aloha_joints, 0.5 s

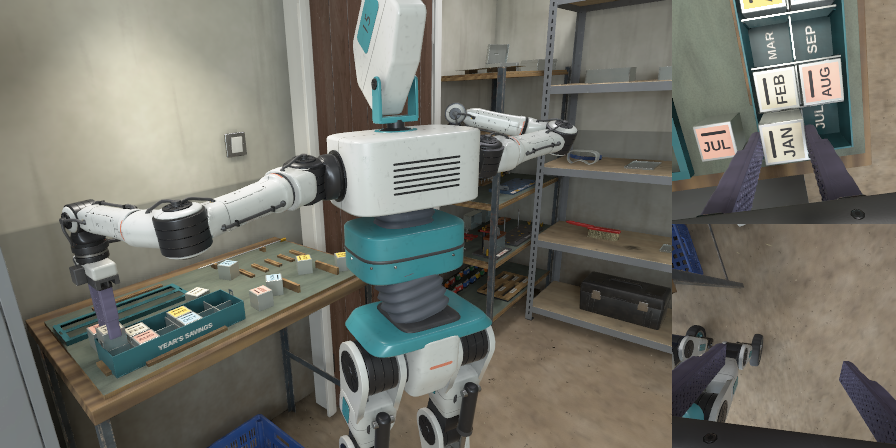R joints 107 84 -84 135 -73 105 -128, 288 -330 219, 0 0 -100, 0 -100 0, 128. L joints 99 124 -98 90 85 -89 -100, 135 691 89, 0 0 -100, -92 -40 0, 46. Torso joints 405. Base. Camera -864 523 566, 89 -34 -29, -37 -93 -6
[1.722, 2.161, -1.709, 1.569, 1.491, -1.561, -1.747, 0.36, 1.866, 1.474, -1.473, 2.349, -1.268, 1.825, -2.225, 1.00, 0.405, 0.000, 0.000, 0.000]

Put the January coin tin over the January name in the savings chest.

[1.725, 2.161, -1.748, 1.567, 1.489, -1.523, -1.746, 0.29, 1.866, 1.474, -1.473, 2.349, -1.268, 1.825, -2.226, 1.00, 0.405, 0.000, 0.000, 0.000]
